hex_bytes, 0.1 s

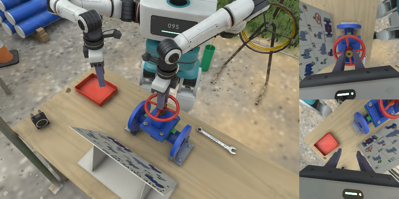R -183 652 638, 0 100 0, 18 0 -98, 62. L 69 681 531, 0 100 0, 46 0 89, 28. Base. Camera 962, 2 78 63, 100 -3 0

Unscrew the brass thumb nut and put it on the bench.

800800800800800800830800800800800800800A90800800800
